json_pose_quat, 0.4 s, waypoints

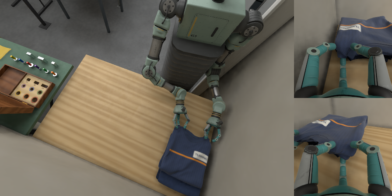R 569 44 880, 96 21 -19, 9 -87 -49, 45, tips 0 -31 147, 26 15 146, -26 15 147. L 602 251 880, 97 -13 -21, -1 -87 49, 44, tips 0 31 146, 26 -15 147, -26 -15 147. Base. Camera 744 -195 1822, -33 -4 -94, -23 97 4
{"right": {"position": [0.569, 0.044, 0.880], "rotation": [0.230, -0.762, 0.121, -0.593], "gripper": 0.045, "thumb": [0.000, -0.031, 0.147], "index": [0.026, 0.015, 0.146], "middle": [-0.026, 0.015, 0.147]}, "left": {"position": [0.602, 0.251, 0.880], "rotation": [0.205, 0.762, 0.152, 0.595], "gripper": 0.044, "thumb": [0.000, 0.031, 0.146], "index": [0.026, -0.015, 0.147], "middle": [-0.026, -0.015, 0.147]}, "base": [0.000, 0.000, 0.000]}

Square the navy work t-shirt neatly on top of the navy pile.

{"right": {"position": [0.579, 0.044, 0.878], "gripper": 0.044, "thumb": [0.000, -0.030, 0.146], "index": [0.026, 0.016, 0.146], "middle": [-0.026, 0.016, 0.146]}, "left": {"position": [0.618, 0.247, 0.878], "rotation": [0.205, 0.762, 0.151, 0.595], "gripper": 0.045, "thumb": [0.000, 0.030, 0.147], "index": [0.027, -0.016, 0.146], "middle": [-0.027, -0.016, 0.147]}}
